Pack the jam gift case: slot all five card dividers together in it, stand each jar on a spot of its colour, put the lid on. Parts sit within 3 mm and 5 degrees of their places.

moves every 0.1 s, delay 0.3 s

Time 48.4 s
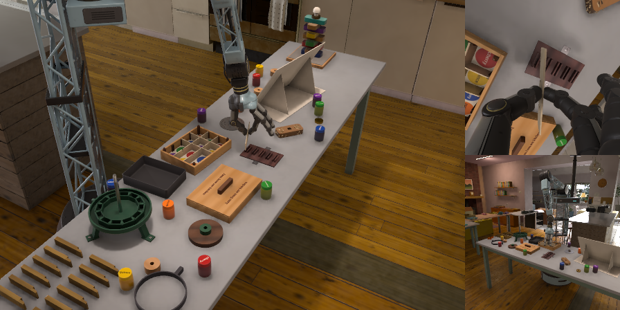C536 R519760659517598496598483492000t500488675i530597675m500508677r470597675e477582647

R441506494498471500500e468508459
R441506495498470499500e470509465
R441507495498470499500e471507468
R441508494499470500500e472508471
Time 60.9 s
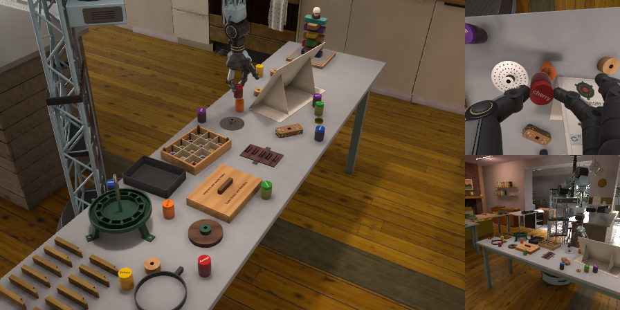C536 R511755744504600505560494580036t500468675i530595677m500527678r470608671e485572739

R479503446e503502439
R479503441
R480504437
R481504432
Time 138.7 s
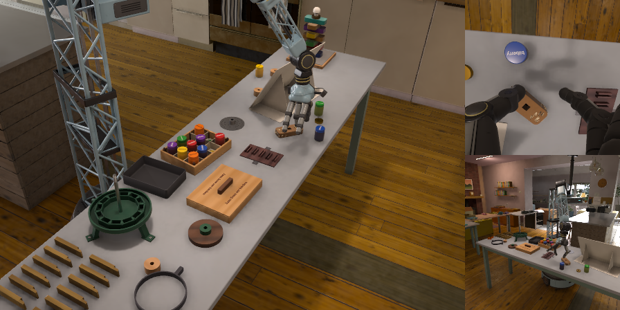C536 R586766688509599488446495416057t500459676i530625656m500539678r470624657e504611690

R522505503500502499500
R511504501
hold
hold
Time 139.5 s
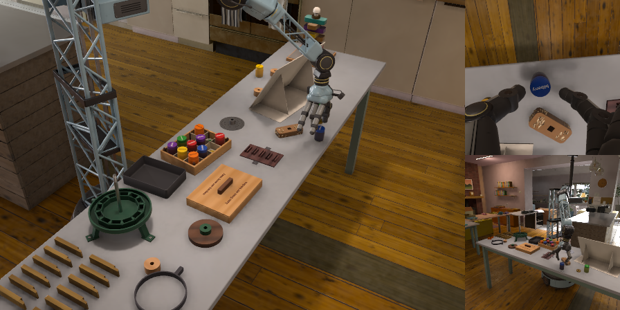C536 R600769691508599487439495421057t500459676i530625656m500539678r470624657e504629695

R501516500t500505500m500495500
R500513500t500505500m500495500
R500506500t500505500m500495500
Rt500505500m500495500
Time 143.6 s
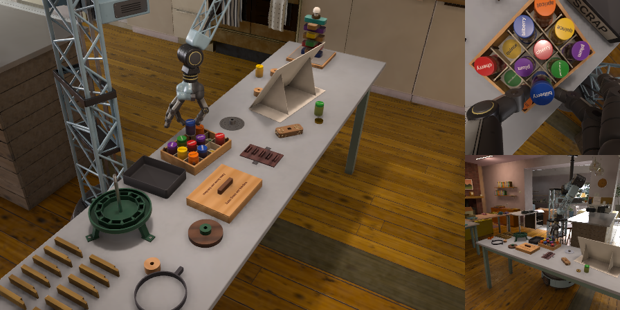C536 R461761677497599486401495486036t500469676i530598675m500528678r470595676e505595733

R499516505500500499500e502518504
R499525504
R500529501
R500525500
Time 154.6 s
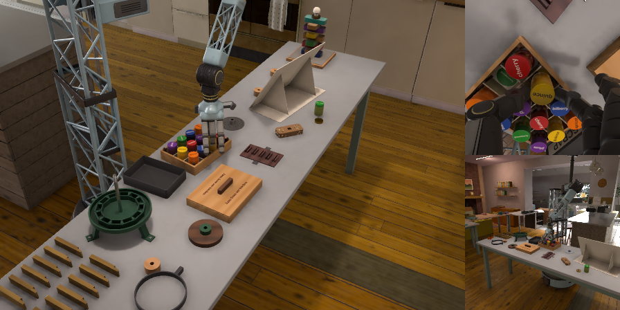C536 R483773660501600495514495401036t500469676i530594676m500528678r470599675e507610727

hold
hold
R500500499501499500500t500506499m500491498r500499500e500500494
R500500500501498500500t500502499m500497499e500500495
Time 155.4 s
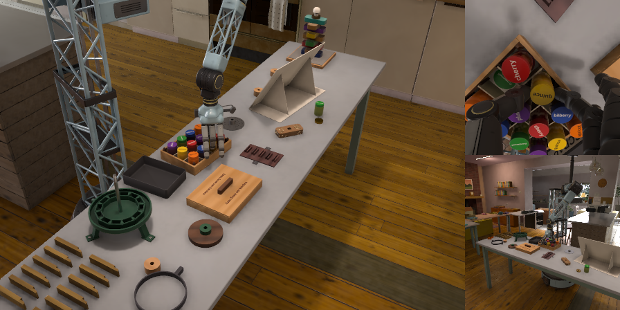C536 R483775661501600496516496401037t500468676i530594676m500529678r470598675e507612727

R500491499500501500500t500497500m500503500
R503482500500502499500t500492500i500510495m500507500r500508495
R517477504t500490500i500520489m500509500r500514491
R535479508t500493500i500520489r500519487
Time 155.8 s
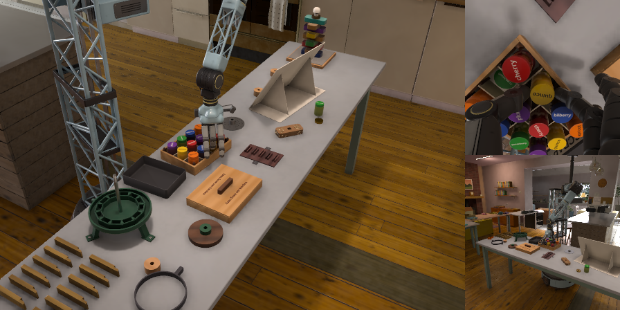C536 R483774660501600496515496401041t500467676i530594676m500531678r470599675e507610727

R553487513500500498500i500518488r500516489
R563494516500500497500t500499500i500512491m500501500r500512491
R566498519501500495500i500508493r500507494
R567499521501500494500
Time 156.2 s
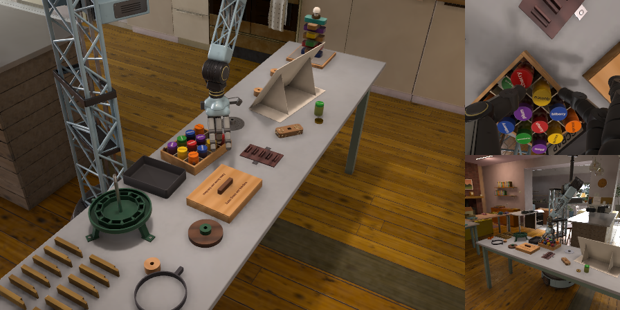C536 R496766663503600496514496401057t500459676i530616664m500539678r470617663e506599728

R565501523501500494500i500502498r500503497
R565501526500500494500i500504496
R563500529500500494500e499502516
R562500532501500493500e499505518
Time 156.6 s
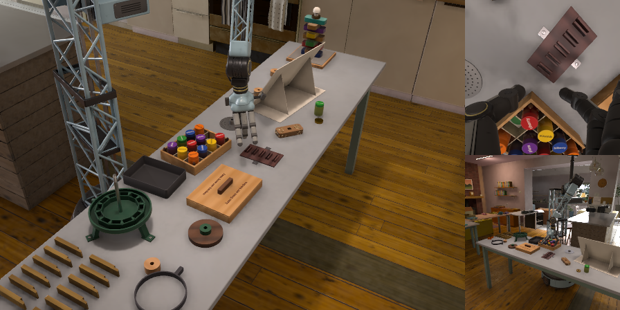C536 R519765671509600497514496401057t500459676i530621660m500539678r470621660e506595728

R560500534501500493500i500503497r500504496e499507518
R559501536501500493500e499509517
R557501539501500494500e499512519
R556501542501500494500i500503497r500503497e498514522
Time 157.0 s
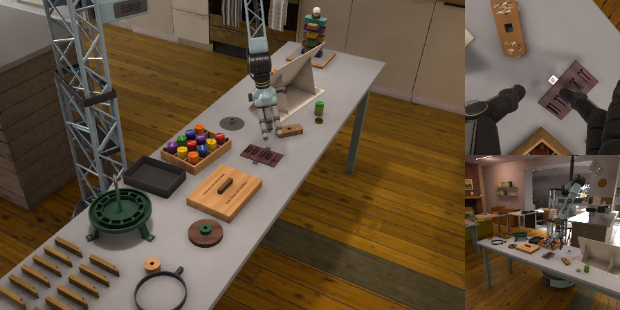C536 R545765683517599498513496401057t500459676i530621660m500539678r470622660e505596733

R555500544500500493500e497514523
R552501546500500493500e497517523
R550501548501500493500i500503497e496519524
R548501550501500493500r500503497e495522526
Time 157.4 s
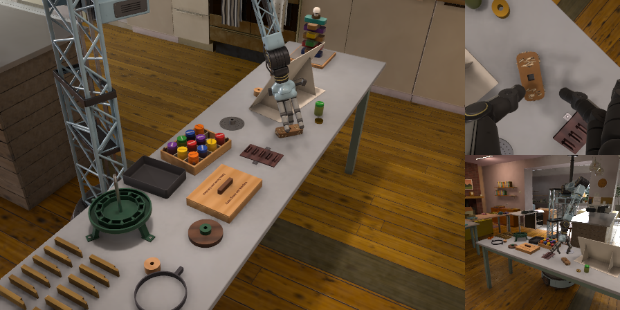C536 R568766700524597499513496401057t500459676i530620661m500539678r470621660e505601742

R546502552501500493500i500503497e494525528
R545502553500500494500i500503497
R541503550500500495500i500503497r500503497
R534507546500500496500i500503497
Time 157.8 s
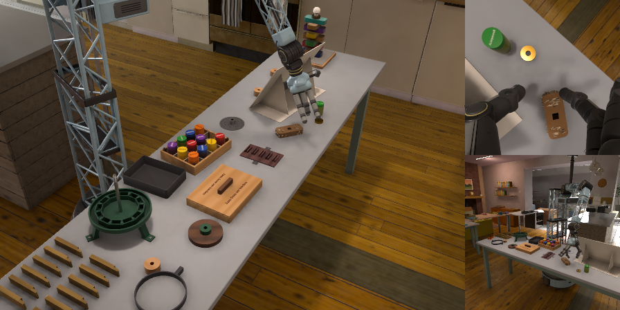C536 R591766723533594500512496401057t500459676i530618663m500539678r470620661e502612756

R525507535
R516507524i500505496r500503497
R508504511i500506495
Rr500503497
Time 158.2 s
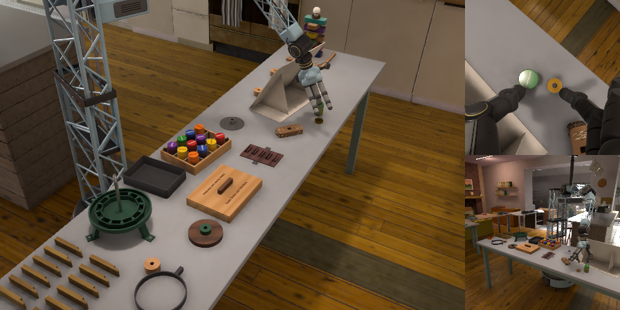C536 R604768740537593500512495401057t500459676i530616665m500539678r470619662e499622764

Ri500505496r500503497
Ri500505496
Ri500505496
Ri500503497
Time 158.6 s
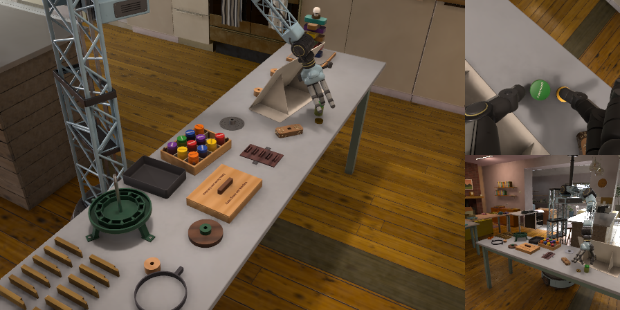C536 R607769744537593500512495401057t500459676i530618662m500539678r470617664e497628766

R500500499r500506495
R500500498
hold
Rr500505496
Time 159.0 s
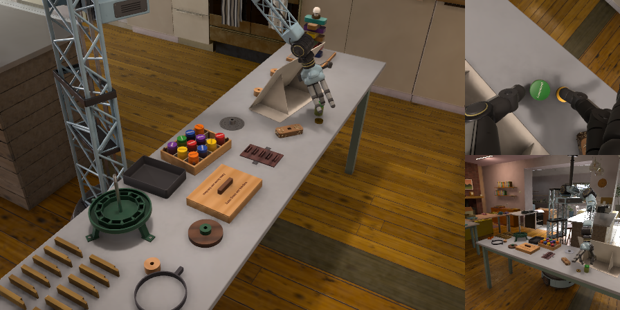C536 R607769744538593500512495401057t500459676i530623658m500539678r470615665e497628766

Rr500505496
Rr500505496
R500503501t500503500m500496500r500504496
R501509503t500505500m500495500
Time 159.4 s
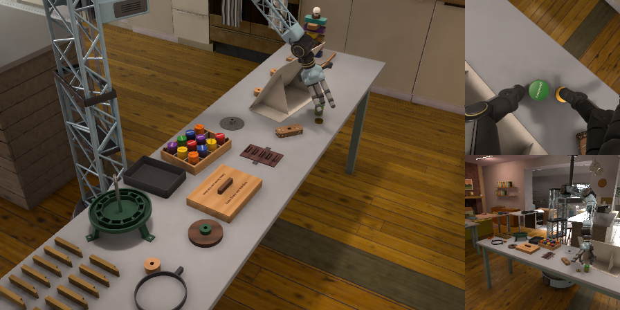C536 R607769744538593500512495401057t500459676i530624657m500539678r470620661e497628765

R501514503m500495500
R501517502t500505500m500495500
R500516500501500499500t500505500m500495500
R500509500t500505500m500495500
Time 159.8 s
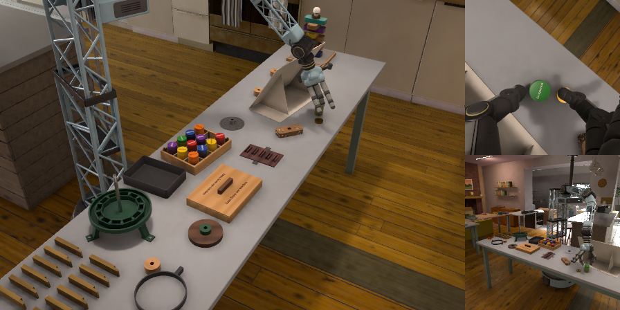C536 R607772745537593500512495401051t500461676i530624657m500536678r470624658e497630765

R500503500t500505500m500495500
Rt500505500m500495500
Rt500501500m500499500
Rt500502499i500499501m500495498r500499501
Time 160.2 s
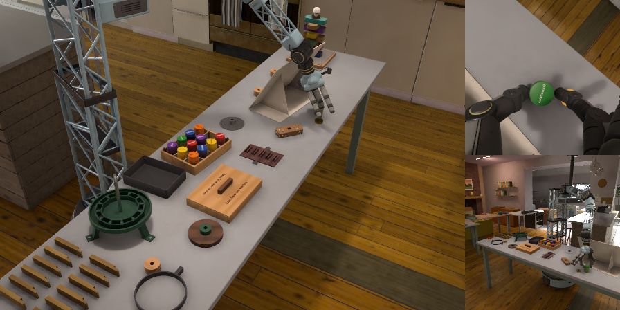C536 R607777745538592501512496401040t500467676i530624657m500530678r470624657e497635763

Rt500505498i500494505m500490497r500494505
Rt500508498i500493506m500487496r500493506
R500495500i500492506m500489497r500492506e499499505
R500486500i500492506m500488497r500492506e499489508
R500472500i500492506r500492506e500474510
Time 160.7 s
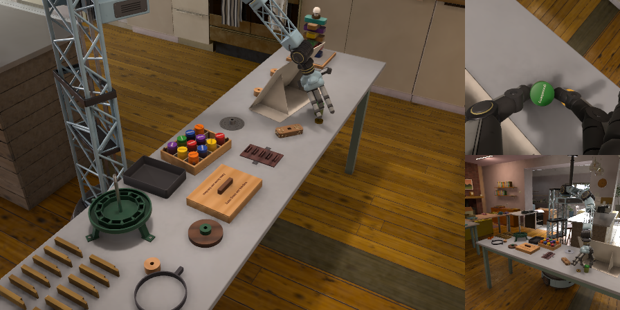C536 R607777745538592501512496401036t500468676i530620661m500528678r470620661e497635763

R499457500500502500500i500492505r500492505e500461514
R493447493500506500500i500492505m500489497r500492505e498449517
R482446482500512501500i500492505r500492505e496442518
R469454469499516501500i500492505r500492505e494446516
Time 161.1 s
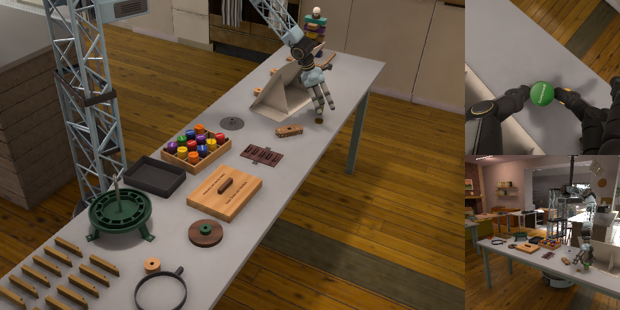C536 R608769745539592501512496401036t500469676i530612667m500527678r470612667e497631765

R459468460499520501500i500492505r500492504e493454512
R454478455500522501500i500494503r500493504e494462507
R450486454500522501500r500494503e494469505
R448490455499522501500e495474503
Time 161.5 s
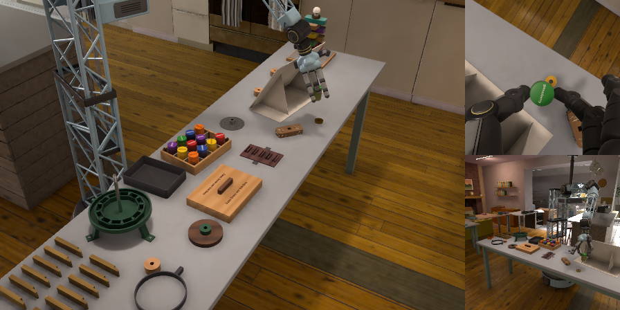C536 R599750736538592494494496400036t500469676i530602673m500527678r470602673e495609772

R445494457499522501500i500498501e495479503
R444496460500522501500e496482501
R442501461500522501500e497486500
R441504464500522501500e498491500
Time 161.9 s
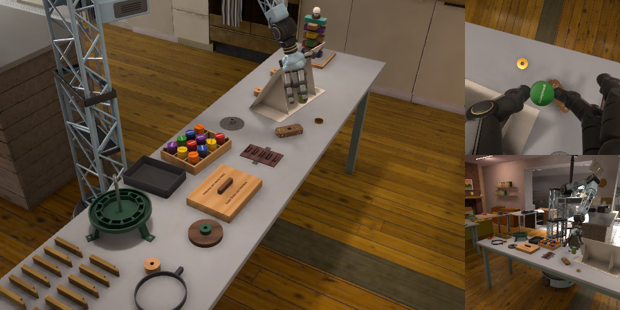C536 R577744715534592482461496408036t500469676i530597675m500527678r470595676e493591772

R439507466499522501500e498498503
R438508470499522501500e498502505
R436509473499522501500e498506507
R435510475500522501500e499507505
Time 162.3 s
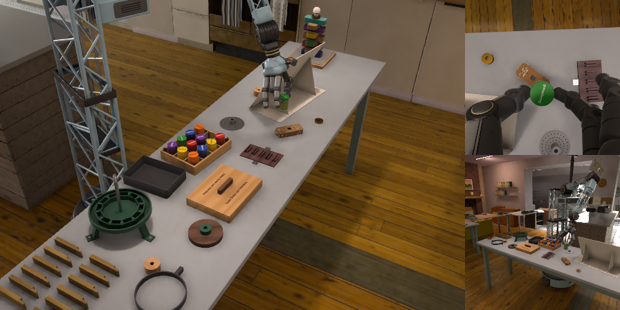C536 R556745702528593474438497422036t500469676i530596676m500527678r470595676e493587771

R435510477500522501500e500507503
R435509480500522501500e501507500
R434509483499522501500e501507501
R433510486499522501500e501510502
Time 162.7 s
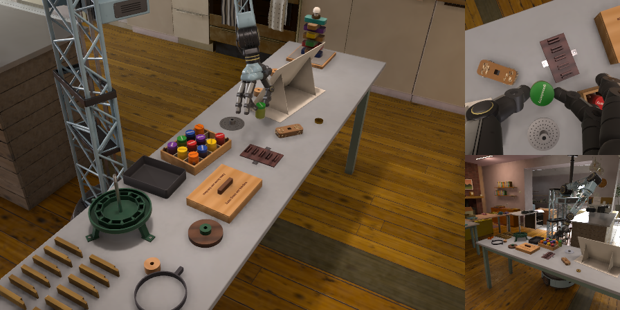C536 R531749691518593467417497445036t500469676i530596676m500527678r470595676e491590776

R434510488500520501500
R437512491500517501500
R443515493500512501500
R456516496500507501500
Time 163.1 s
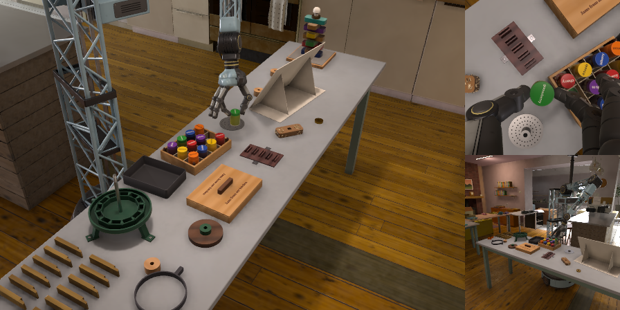C536 R501753683506593463403497476036t500469676i530596676m500527678r470595676e491597779

R471517498500503501500
R485513499
R494507499
hold
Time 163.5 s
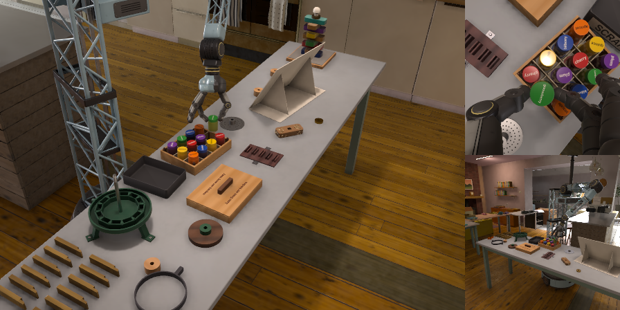C536 R483759681501593463401496487036t500469676i530596676m500527678r470595676e489607783

hold
hold
hold
hold
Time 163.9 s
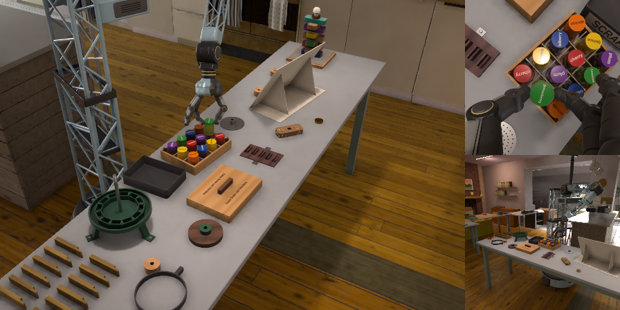C536 R480761681501593463401496488036t500469676i530596676m500527678r470595676e488612785

R500500501
hold
hold
hold
R499507502
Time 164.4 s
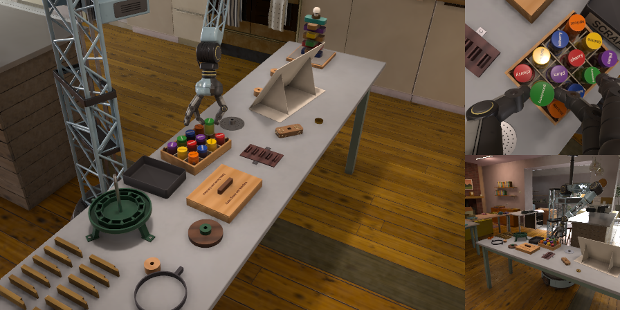C536 R480762681500593463401495488036t500469676i530596676m500527678r470595676e488612785

R499516503499500499500
R499525503
R499528502
R500524500
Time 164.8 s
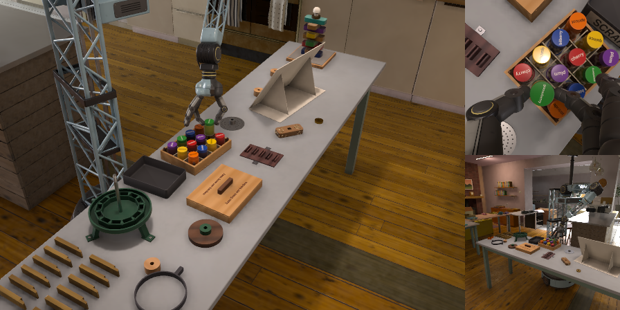C536 R480765681501593462401496488036t500469676i530596676m500527678r470595676e488615786

R500516499
R500507500
hold
hold
